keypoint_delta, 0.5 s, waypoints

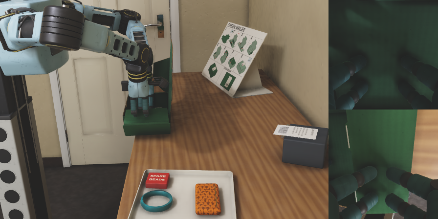R -98 444 1194, -1 96 26, 1 26 -96, 10, tips 18 -15 128, 19 11 125, -19 10 124, -19 -15 128. L -91 516 1376, 0 100 0, 2 0 -100, 40, tips 19 28 131, 19 -28 131, -19 -28 131, -19 27 131. Base. Camera 534, -2 34 94, 100 5 0

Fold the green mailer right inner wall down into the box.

R501514499499498510499504489t500494503i500505503m500506504r500495502 L500510501499502499499499508t501502501i500500500m500496501r500497501 B500500500
